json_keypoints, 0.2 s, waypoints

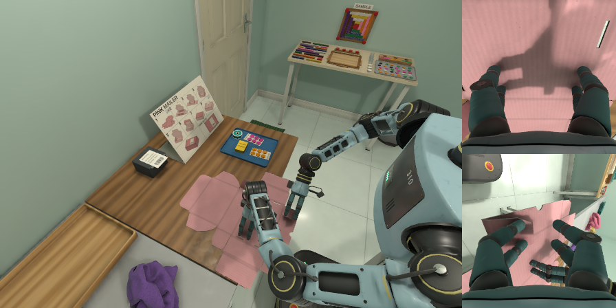R 314 -55 814, 1 74 -67, 2 67 74, 40, tips 18 -28 131, 19 28 131, -19 28 131, -19 -28 131. L 454 30 775, 0 0 -100, 2 100 0, 112, tips 19 66 131, 19 -66 131, -19 -66 131, -19 66 131. Base. Camera 343 461 1636, 29 -62 -72, -90 -43 0
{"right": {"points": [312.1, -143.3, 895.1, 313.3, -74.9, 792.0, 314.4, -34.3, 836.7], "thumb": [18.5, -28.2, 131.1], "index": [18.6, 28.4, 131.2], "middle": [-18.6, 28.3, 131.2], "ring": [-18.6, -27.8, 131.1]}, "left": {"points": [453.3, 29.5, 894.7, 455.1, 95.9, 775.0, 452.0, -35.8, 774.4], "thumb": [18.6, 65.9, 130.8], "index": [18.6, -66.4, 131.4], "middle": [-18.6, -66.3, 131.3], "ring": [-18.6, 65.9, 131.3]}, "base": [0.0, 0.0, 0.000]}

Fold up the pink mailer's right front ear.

{"right": {"points": [313.1, -136.1, 881.4, 314.6, -67.7, 778.2, 315.8, -27.0, 823.0], "thumb": [18.5, -28.6, 131.2], "index": [18.6, 27.9, 131.5], "middle": [-18.6, 28.9, 131.5], "ring": [-18.6, -28.0, 131.3]}, "left": {"points": [452.8, 28.1, 885.8, 454.1, 91.5, 767.4, 451.5, -29.1, 764.2], "thumb": [18.6, 63.1, 131.3], "index": [18.6, -61.1, 133.7], "middle": [-18.6, -62.0, 133.0], "ring": [-18.6, 62.7, 131.8]}, "base": [0.0, 0.1, 0.000]}
